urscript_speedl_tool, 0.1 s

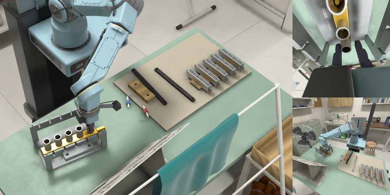R -148 1304 1000, 0 100 0, -49 0 87, 31. Camera 1369, 2 75 66, 100 -3 0

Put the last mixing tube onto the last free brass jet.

speedl(in_tool([0.002, -0.010, -0.029, 0.00, 0.00, 0.00]), a=5)
rq_move(127)
